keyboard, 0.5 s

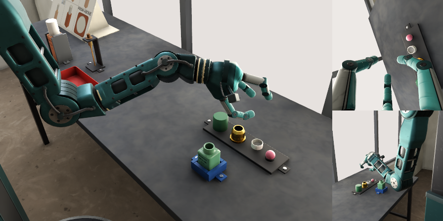R 194 501 687, 74 66 9, -64 66 40, 53, tips 0 -35 153, 30 17 152, -30 17 152. Base. Camera 667, -4 60 80, 100 6 0

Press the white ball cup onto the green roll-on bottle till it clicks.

> d5 f17 s4 k1 j11
